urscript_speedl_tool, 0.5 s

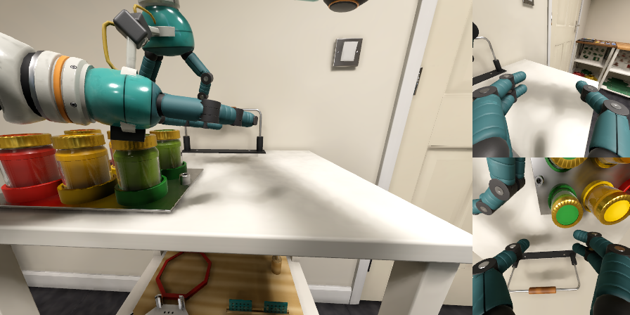R -114 -25 343, 3 95 30, -100 0 8, 67, tips 0 -43 142, 12 41 144, -12 41 143. L -14 1 235, 87 15 48, 48 1 -88, 78, tips 0 48 146, 12 -47 147, -12 -47 147. Base. Camera 928, 0 25 97, 100 0 0

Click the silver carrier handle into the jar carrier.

speedl(in_tool([-0.117, -0.035, 0.021, 0.10, -0.36, -0.83]), a=5) # right
rq_move(119) # right
set_thumb([0.000, 0.000, 0.000]) # right
set_index([0.000, 0.000, 0.000]) # right
set_middle([0.000, 0.000, 0.000]) # right
speedl(in_tool([0.013, -0.074, -0.111, -0.02, -0.01, 0.00]), a=5) # left
rq_move(97) # left
set_thumb([0.000, 0.000, 0.000]) # left
set_index([0.000, 0.000, 0.000]) # left
set_middle([0.000, 0.000, 0.000]) # left
set_base([0.000, 0.000, 0.000])
